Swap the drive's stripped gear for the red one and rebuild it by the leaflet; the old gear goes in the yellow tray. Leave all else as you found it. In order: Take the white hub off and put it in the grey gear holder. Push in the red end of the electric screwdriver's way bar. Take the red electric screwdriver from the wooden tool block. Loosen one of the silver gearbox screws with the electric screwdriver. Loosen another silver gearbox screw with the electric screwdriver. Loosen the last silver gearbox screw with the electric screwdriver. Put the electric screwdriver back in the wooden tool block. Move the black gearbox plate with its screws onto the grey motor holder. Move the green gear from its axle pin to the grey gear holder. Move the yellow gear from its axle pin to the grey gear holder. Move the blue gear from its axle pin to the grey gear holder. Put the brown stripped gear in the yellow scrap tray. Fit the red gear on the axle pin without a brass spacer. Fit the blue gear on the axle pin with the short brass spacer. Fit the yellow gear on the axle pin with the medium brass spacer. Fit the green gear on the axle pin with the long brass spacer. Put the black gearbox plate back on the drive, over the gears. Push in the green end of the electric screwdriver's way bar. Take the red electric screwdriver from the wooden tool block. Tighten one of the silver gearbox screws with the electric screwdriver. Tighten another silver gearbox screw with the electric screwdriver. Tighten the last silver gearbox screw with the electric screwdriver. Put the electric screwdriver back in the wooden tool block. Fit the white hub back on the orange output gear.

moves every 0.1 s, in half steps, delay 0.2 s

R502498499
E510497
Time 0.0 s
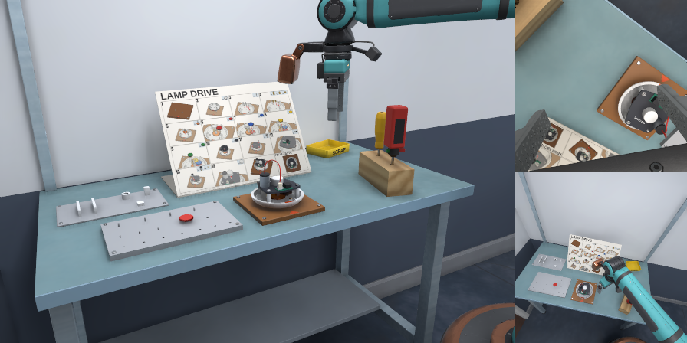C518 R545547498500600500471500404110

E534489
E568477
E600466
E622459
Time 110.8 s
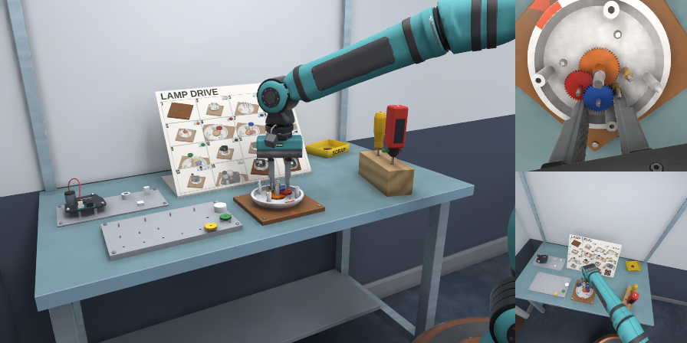C518 R511592497500600500400500504032

R502498498
R502484498
R502462498
R500442498502498500500
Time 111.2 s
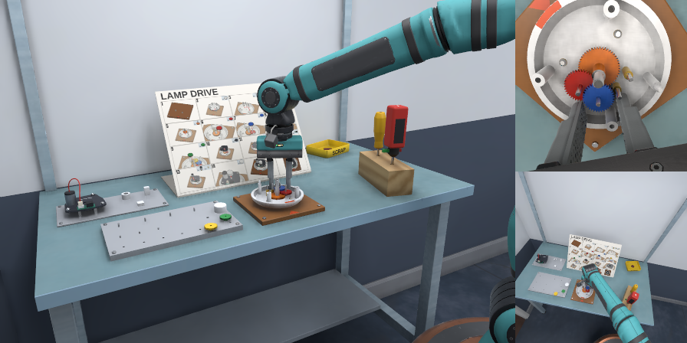C518 R511592497500600500400500504031

R498434496502494502500
R490442488500484500500
R479458475500472500500
R462472456500462500500
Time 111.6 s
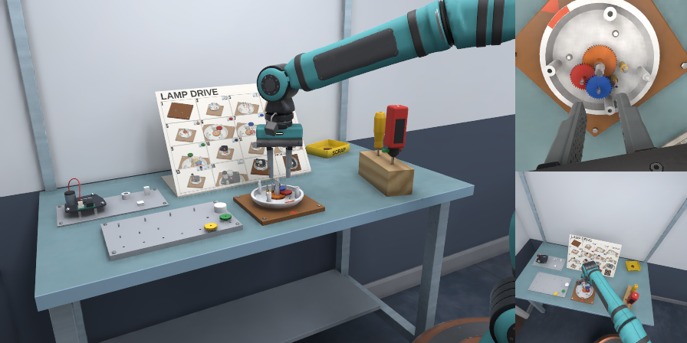C518 R511583497500600500400500500031

R444486438500456500500
R431494421500454500500
R420502410500454500500
R414508402500456502500
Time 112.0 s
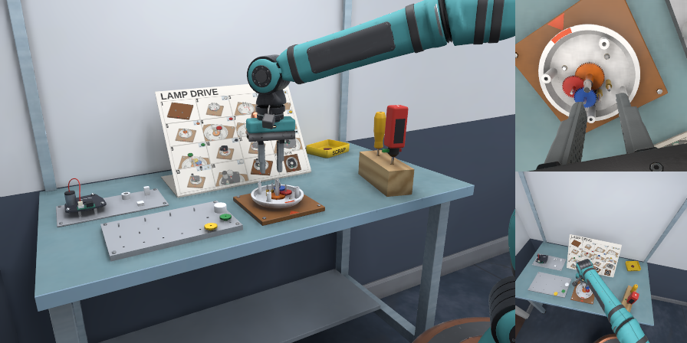C518 R502580488500600500403500477031

R410514399499458502500
R410518399497460501500
R411522400498458499500
R414522405497456501500
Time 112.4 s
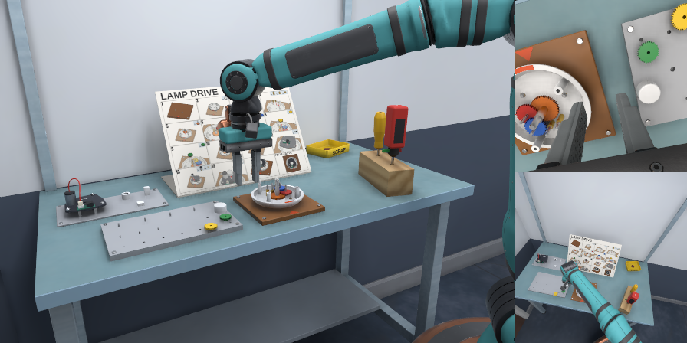C518 R488582472500600501412500453031

R422524413499456502500
R434522427499456502500
R453520444499456502500
R469514463499462501500
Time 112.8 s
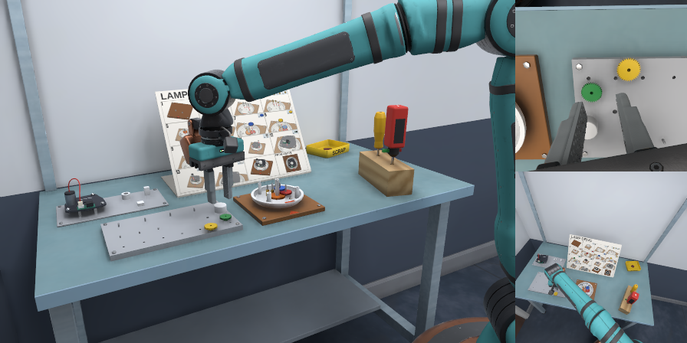C518 R474586457500600500426501433031

hold
R495502494
hold
hold
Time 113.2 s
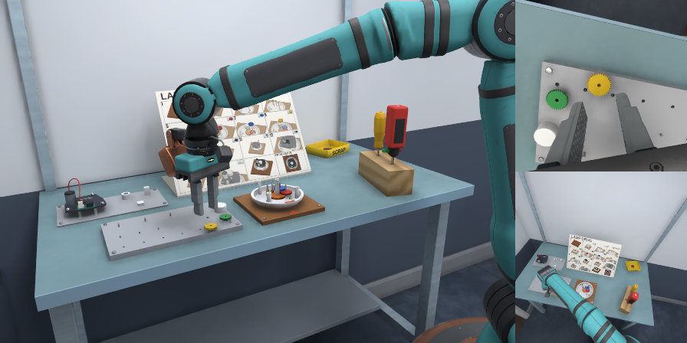C518 R470588452500600500438500421031

R503498500500500500500
hold
R502510499
R502530499
R502546499
R501544502
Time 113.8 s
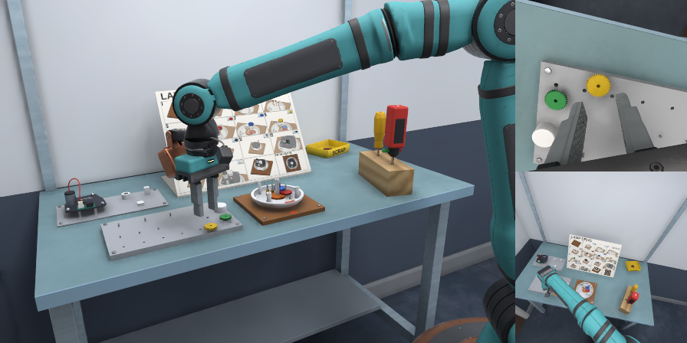C518 R470590452500600500439500421031

R503532500
hold
hold
hold
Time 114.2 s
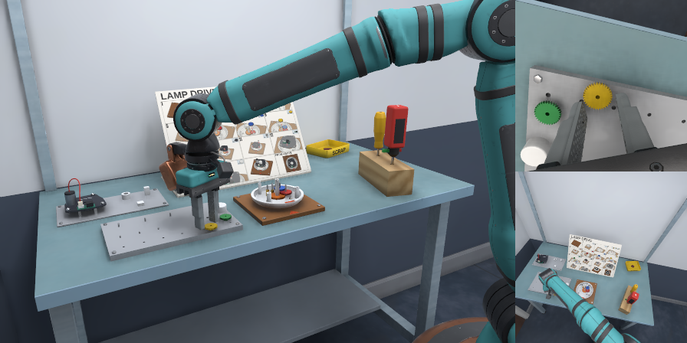C518 R470597452500600500439500421031

hold
R501498502500500500469
hold
hold
hold
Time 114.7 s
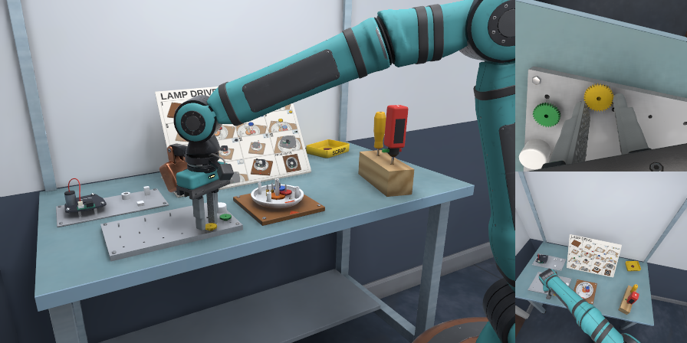C518 R470597452500600500439500421025

R503490500500496500500
R504474502500492500500
R511460511500482500500
R521452524500470500500
R537452542500460500500
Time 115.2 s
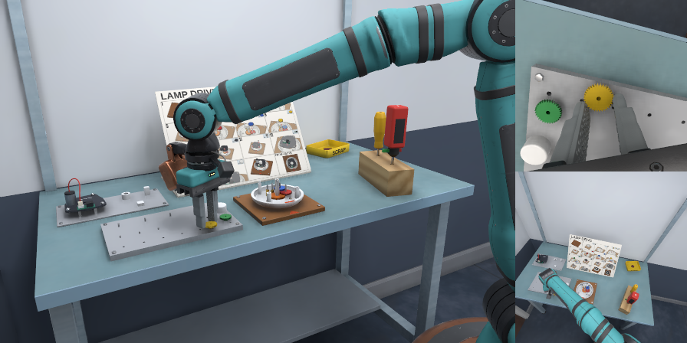C518 R470594453500600500442500419025

R552452562500456500500
R567454579500454500500
R578456594500452500500
R585458600500452500500
